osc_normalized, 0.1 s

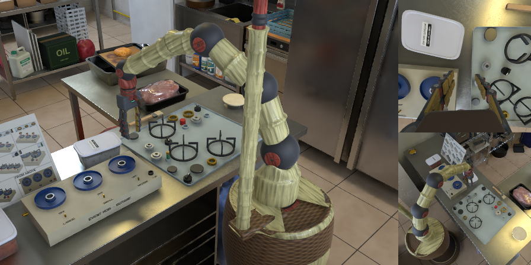R 635 269 1035, 0 1 -100, 27 -96 -1, 56. Camera -733 832 1960, 70 -46 -54, -55 -84 1

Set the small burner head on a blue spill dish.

[0.049, -0.134, -0.079, -0.007, -0.001, -0.052, 0.15]
